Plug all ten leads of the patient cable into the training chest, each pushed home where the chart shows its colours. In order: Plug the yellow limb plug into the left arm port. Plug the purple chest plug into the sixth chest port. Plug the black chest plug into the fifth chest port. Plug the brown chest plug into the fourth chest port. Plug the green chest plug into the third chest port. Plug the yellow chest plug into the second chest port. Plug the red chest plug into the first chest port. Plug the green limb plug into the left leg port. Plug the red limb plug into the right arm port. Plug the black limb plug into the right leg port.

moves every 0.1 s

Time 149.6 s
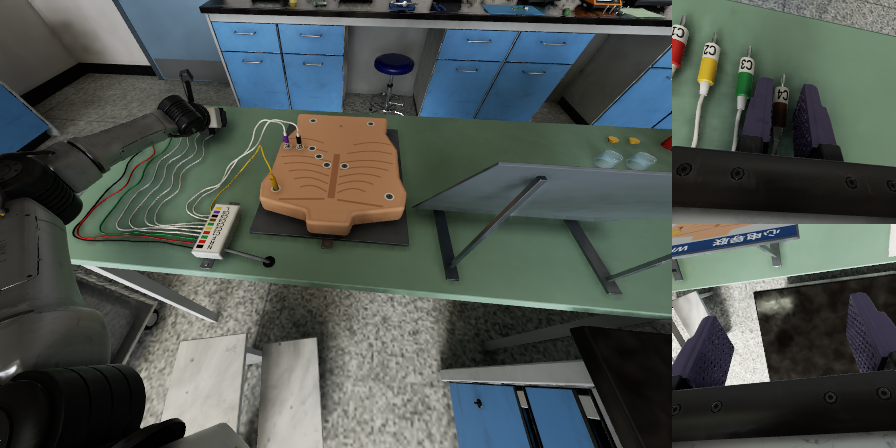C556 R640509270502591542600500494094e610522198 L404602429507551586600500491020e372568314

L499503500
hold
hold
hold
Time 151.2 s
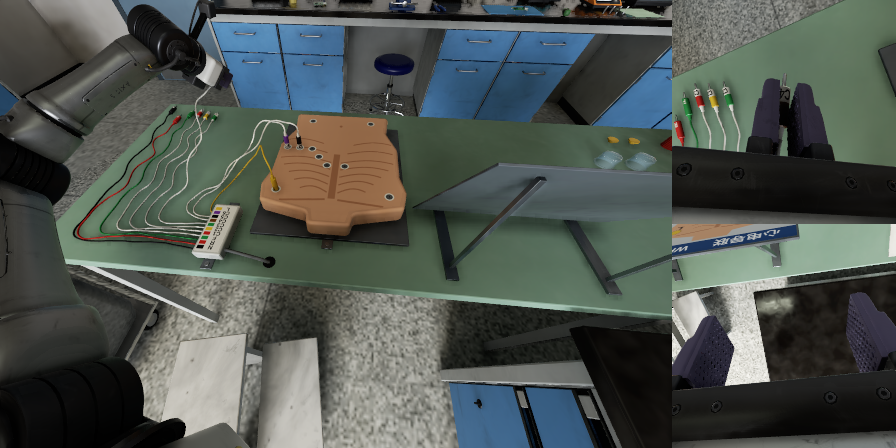C556 R640509270502591542600500494094e610522198 L428566413516568571575539447011e376557316

L548500469489530531500
L548501469489531531500e527479514
L547501469489530531500
L545500469490530531500
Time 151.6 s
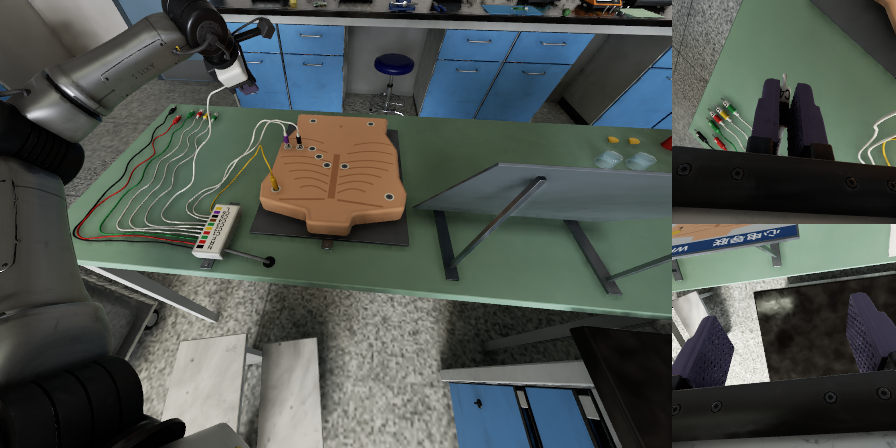C556 R640509270502591542600500494094e610522198 L448566400509583555524551418011e386549321

L545500469490530531500
L545499470490530531500
L545499470490529531500
L545500471490529531500
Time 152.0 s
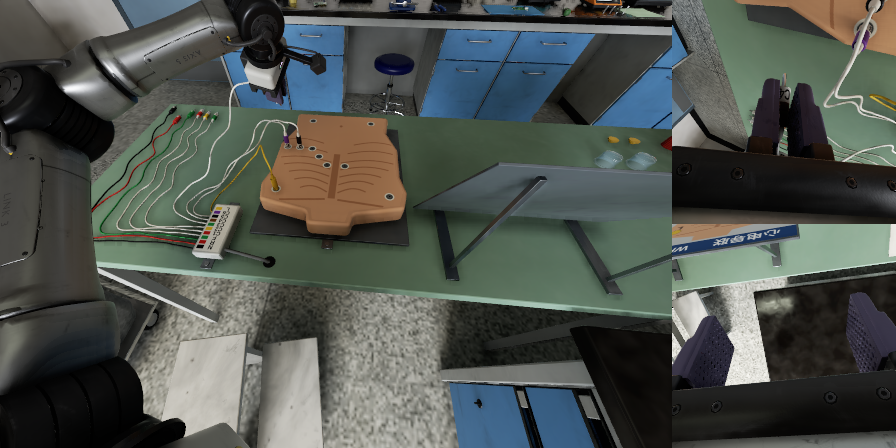C556 R640509270502591542600500494094e610522198 L466566388491590542466537413011e402541327

L544507471490530531500e548480507
L542516472490528529500e546487506
L531530479493521522500e534499506
L519541487495513514500
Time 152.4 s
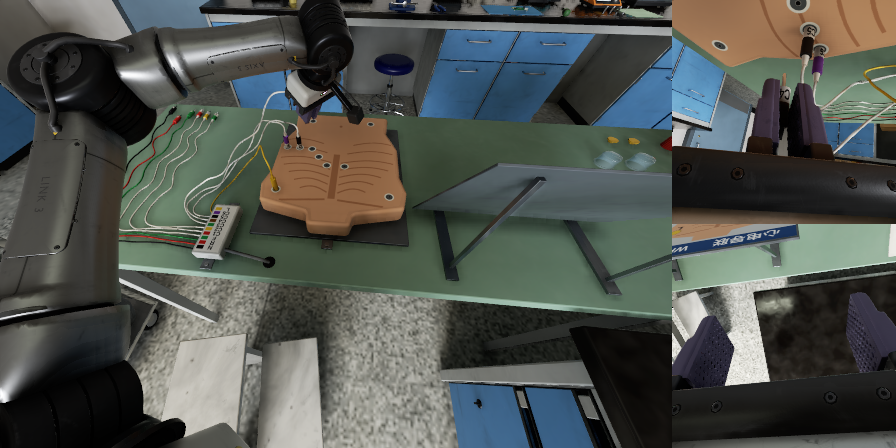C556 R640509270502591542600500494094e610522198 L483572377470587539427505431011e420536329

L508538494498506506500
L502527498
L500513500
hold
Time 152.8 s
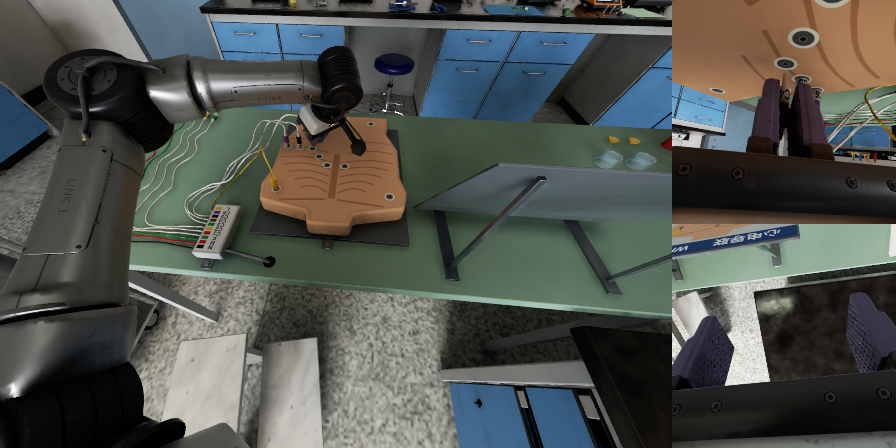C556 R640509270502591542600500494094e610522198 L485584375467586539424500435011e423541331

hold
hold
hold
hold
L499500500
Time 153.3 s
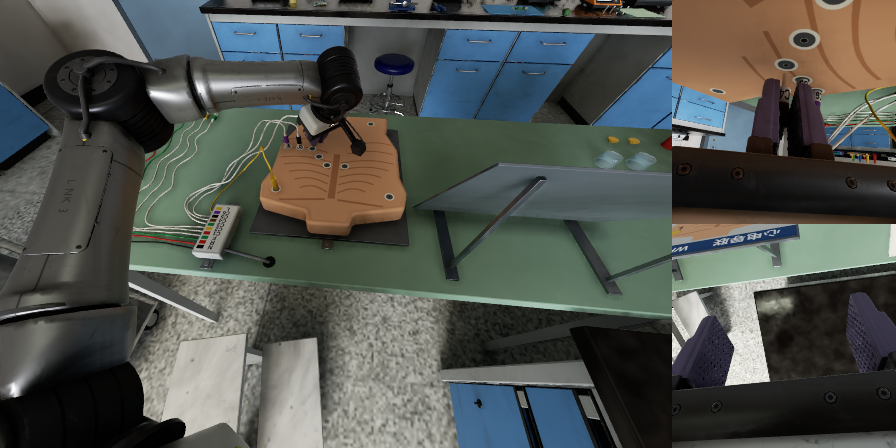C556 R640509270502591542600500494094e610522198 L485584375468586539424500435011e422541331

hold
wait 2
L499501501
L499503501
L499506500
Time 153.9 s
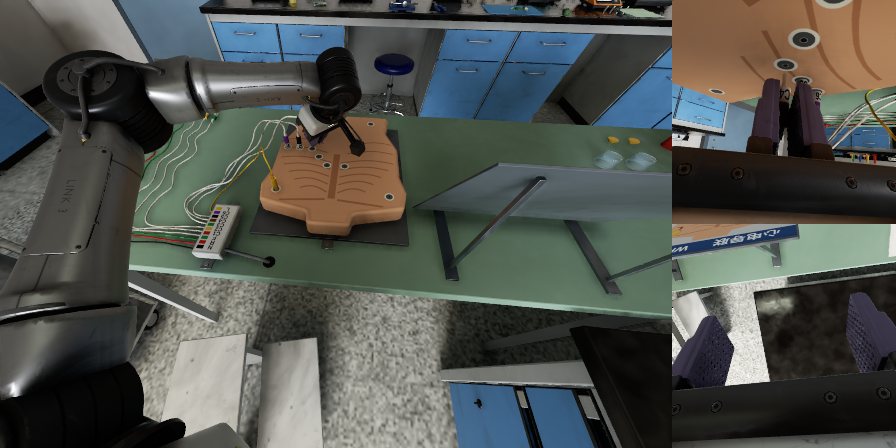C556 R640509270502591542600500494094e610522198 L484584375468586539424500435011e422541331

L500508500
L500509500
L500509499
L500511499
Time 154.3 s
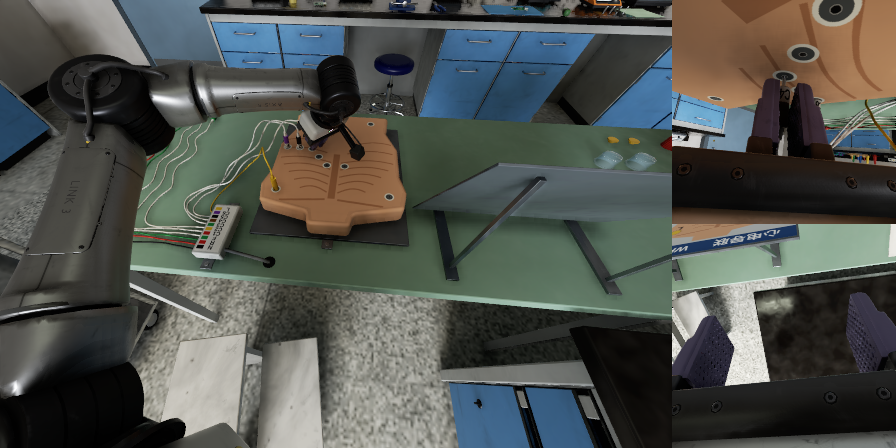C556 R640509270502591542600500494094e610522198 L484587375468586539424501435011e422542332

L500512499
L500512499499500500500
L499513498
L499511498
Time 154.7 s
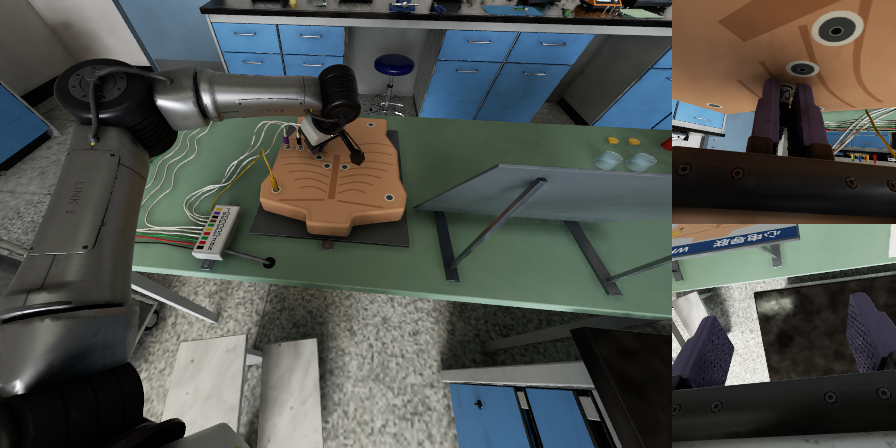C556 R640509270502591542600500494094e610523197 L485590375467586540424501435011e422543332

L499509498
hold
hold
L499505498498500500510
L499502499498500500509
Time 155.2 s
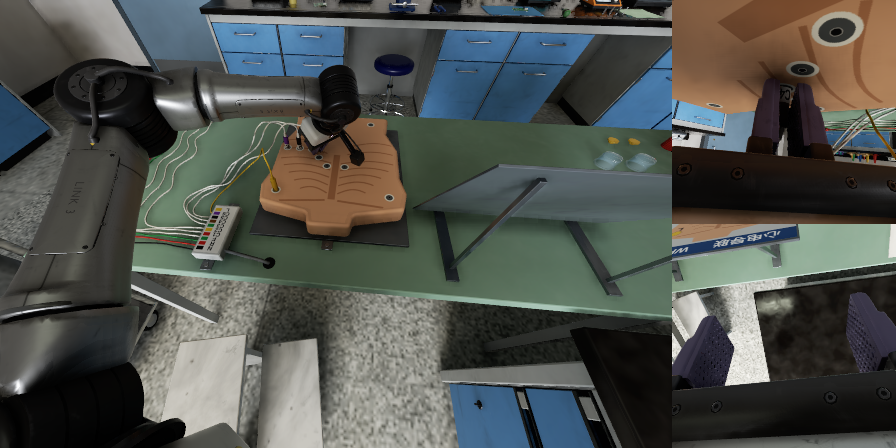C556 R640509270502591542600500494094e610522197 L484590375467586539424500435012e422543332

L499501499
L500497499
L502484498
L504469497500500499500
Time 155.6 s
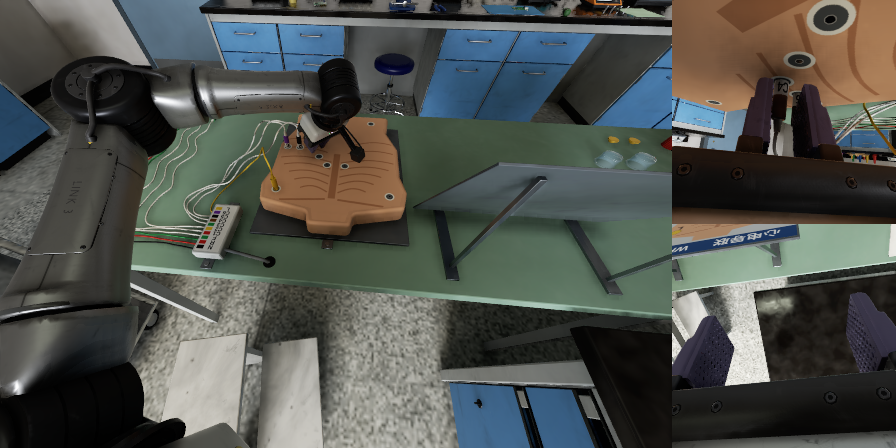C556 R640509270502591542600500494094e610522198 L485586375467586538424500435020e422543332

L504453495501499498500
L499445497501496495500
L483454508504487487500
L465471522507478478500e462498492
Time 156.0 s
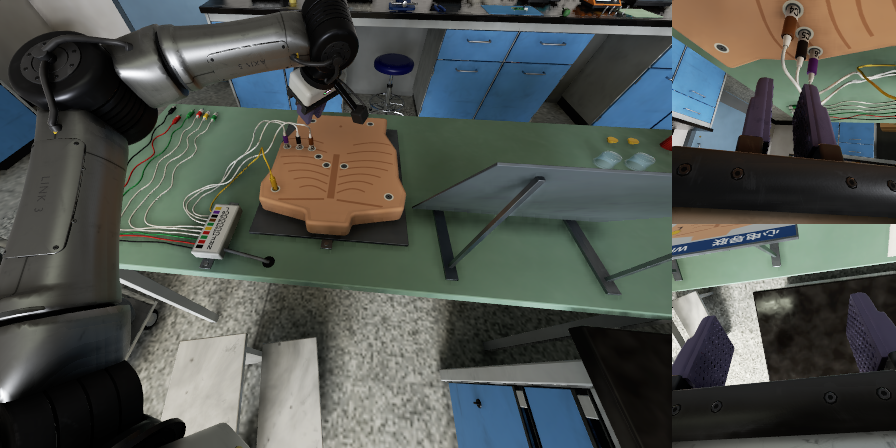C556 R640509270502591542600500494094e610522198 L481567376474589538433512427020e419536329

L453489531509473473500e451509492
L450498534509472471500
L451503534509472471500
L452503534510472471500
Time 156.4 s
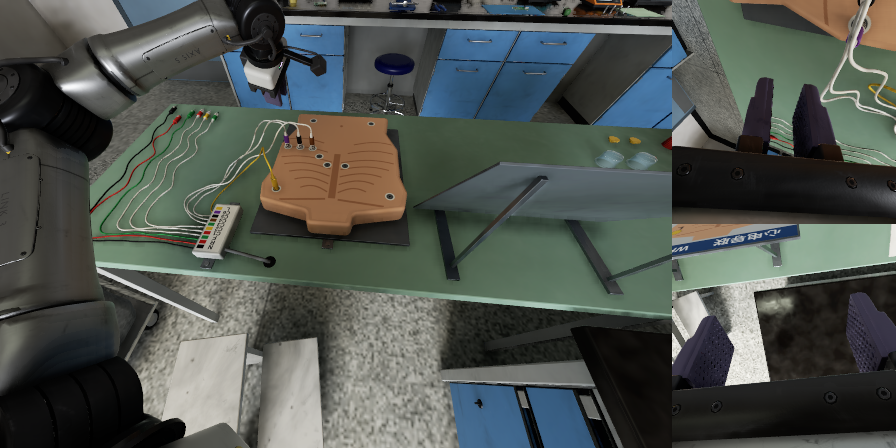C556 R640509270502591542600500494094e610522198 L461566390495590544477541412020e400541326

L452502535510472471500
L450501536509472471500
L449501535509472472500
L449500535510472472500e472516487
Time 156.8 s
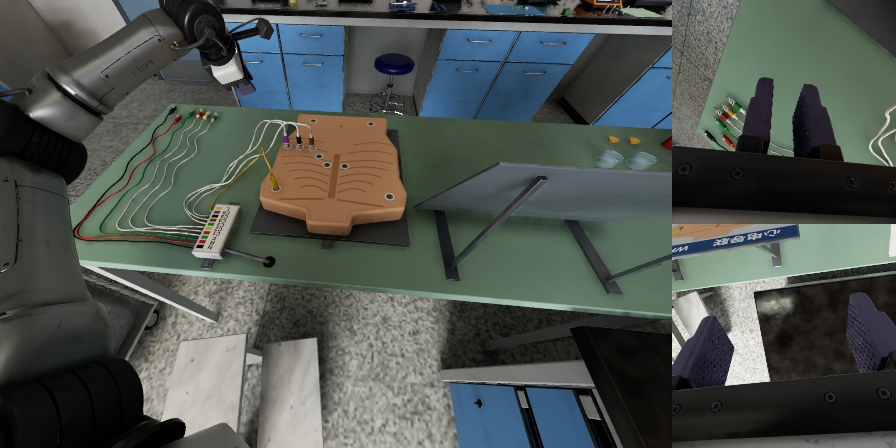C556 R640509270502591542600500494094e610522198 L441566404510582556532551420020e385550321

L451501535510472472500e476513487
L450500536510472471500
L449501536510472471500
L448502536510472472500
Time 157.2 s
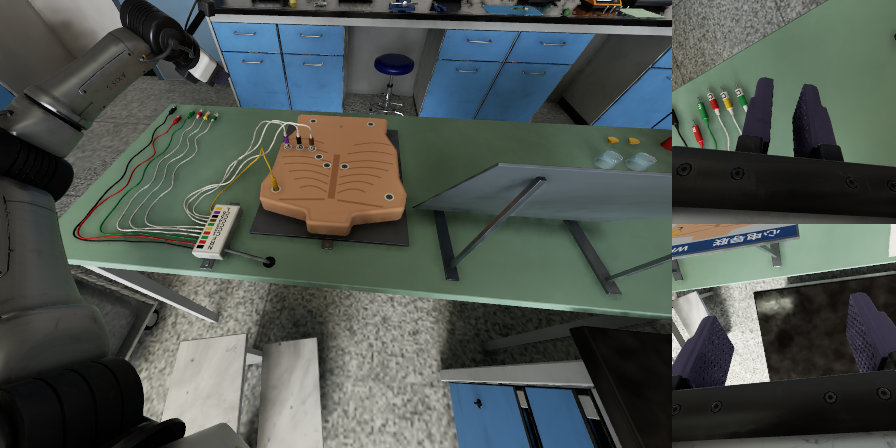C556 R640509270502591542600500494094e610522198 L420566419516568572578536449020e377556316

L449507535510473472500
L450515534509473473500
L456530529508477476500
L465542524507482481500
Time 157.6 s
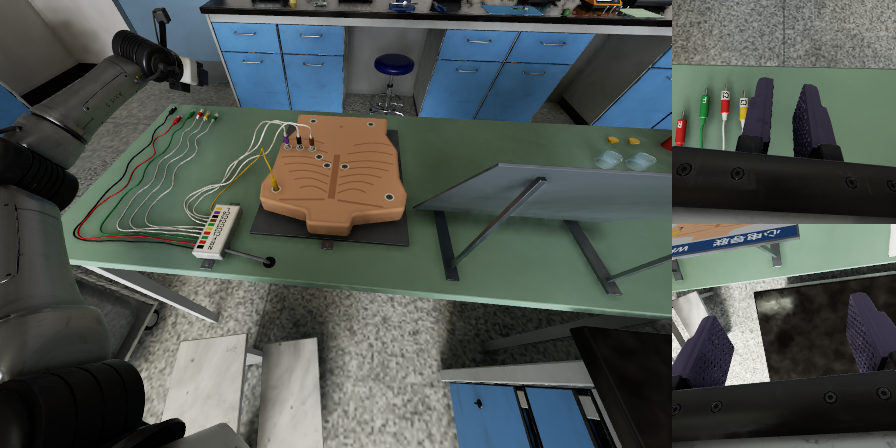C556 R640509270502591542600500494094e610522197 L400575432510554584598507483020e374561315

L478549514504488489500
L490547507502494495500e501508501
L497538502
L499525501
